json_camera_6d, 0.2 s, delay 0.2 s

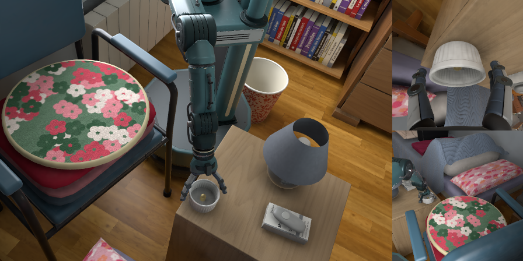R 22 182 1055, 1 90 44, 95 -15 29, 106, tips 0 -63 122, 10 62 123, -10 62 123. Camera 1468, 14 -61 -78
{"arm": {"position": [0.022, 0.182, 1.055], "rotation": [-0.327, -0.414, 0.849, 0.945, -0.153, 0.289], "gripper": 0.106, "thumb": [0.000, -0.063, 0.122], "index": [0.010, 0.062, 0.123], "middle": [-0.010, 0.062, 0.123]}}

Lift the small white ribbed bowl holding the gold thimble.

{"arm": {"position": [0.022, 0.184, 1.057], "rotation": [-0.326, -0.414, 0.850, 0.945, -0.152, 0.289], "gripper": 0.106, "thumb": [0.000, -0.059, 0.122], "index": [0.010, 0.058, 0.123], "middle": [-0.010, 0.058, 0.123]}}
